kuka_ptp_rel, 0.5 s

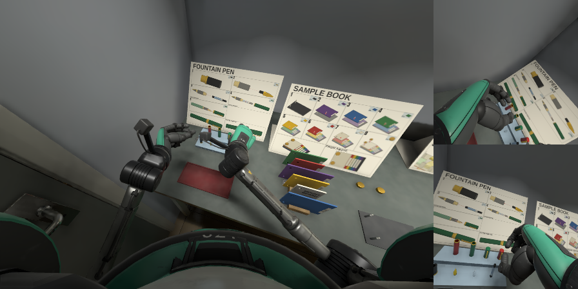R joints 7 14 -44 118 -42 -78 85, 468 -61 130, 52 11 -84, 74 -55 38, 4, tips 18 33 107, 18 61 108, 7 43 75, -10 40 66, -21 39 60. L joints -20 12 -16 141 -13 -51 104, 426 102 213, 64 -69 -34, -66 -72 21, 20, tips 15 -30 124, 24 -64 126, 6 -65 125, -10 -40 66, -21 -39 60. Torso joints 324. Base. Head 1 50. Camera 98 2 572, 60 1 -80, 2 -100 0

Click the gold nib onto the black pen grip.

R: PTP_REL {A1 16.79, A2 -4.09, A3 -8.14, A4 -10.37, A5 15.11, A6 -9.74, A7 -14.45}
R: GRIP(4.0)
L: PTP_REL {A1 -1.31, A2 1.96, A3 -6.05, A4 -6.00, A5 -23.25, A6 -1.44, A7 17.82}
L: GRIP(19.9)
